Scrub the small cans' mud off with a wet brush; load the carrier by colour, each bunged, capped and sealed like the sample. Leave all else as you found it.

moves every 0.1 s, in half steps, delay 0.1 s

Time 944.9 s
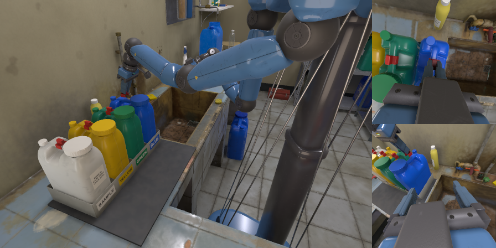C532 R485593522412545486484500599094e569608467 L426597481463591516540500592011e501560412

L501524496
L501528496500502500500
L501530496
R494504495 L498530496
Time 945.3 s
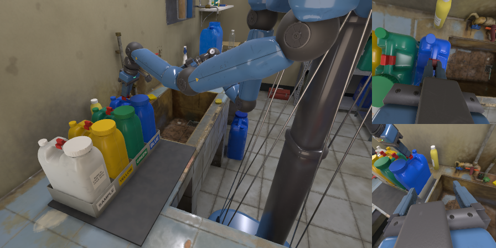C532 R485593522412545486484500599094e569608467 L426601481463591517541500591011e501562411

L498532496
L498534496
L498548496
L498560496
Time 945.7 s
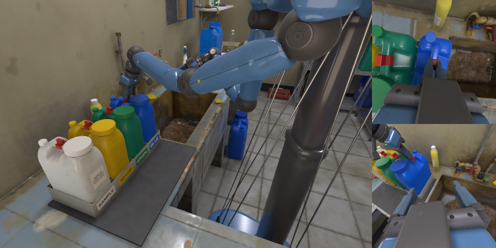C532 R486592521412545486484500599094e569608467 L426604481461590518541500591011e502563410

L495566496
L496572495
L496572495
hold
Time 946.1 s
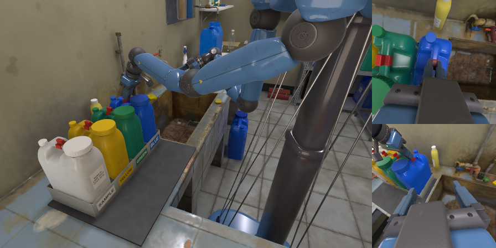C532 R487592521412545486484499599094e569608467 L427604481459589519541500591011e502564410

L496566495
L496556495
L496540495
L498524496
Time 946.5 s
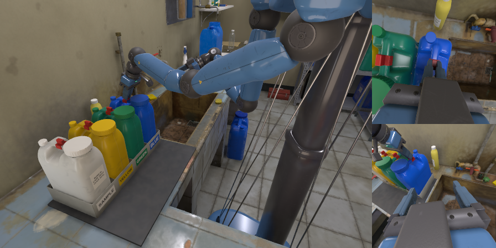C532 R486592521412545486484499599094e569608467 L426604481460590518541500591011e502564410

L497510498
L497496498
L498492496
L499490494
